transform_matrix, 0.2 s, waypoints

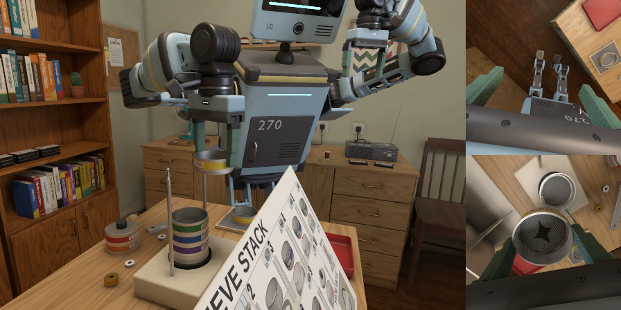R 535 -368 279, 0 0 -100, -86 -50 0, 79. L 340 136 456, 0 0 -100, 0 -100 0, 110. Base. Camera 1064 -498 421, -92 29 -25, 30 95 2
right matrix: 0.504 -0.864 -0.002 0.535 -0.864 -0.504 -0.004 -0.368 0.002 0.004 -1.000 0.279; gripper: 0.079
left matrix: 1.000 0.000 -0.001 0.340 0.000 -1.000 0.000 0.136 -0.001 0.000 -1.000 0.456; gripper: 0.110
base: 0.000 0.000 0.000

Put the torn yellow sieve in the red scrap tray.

right matrix: 0.505 -0.863 -0.002 0.533 -0.863 -0.505 -0.004 -0.324 0.003 0.004 -1.000 0.311; gripper: 0.068
left matrix: 1.000 0.000 -0.001 0.339 0.000 -1.000 0.000 0.136 -0.001 0.000 -1.000 0.456
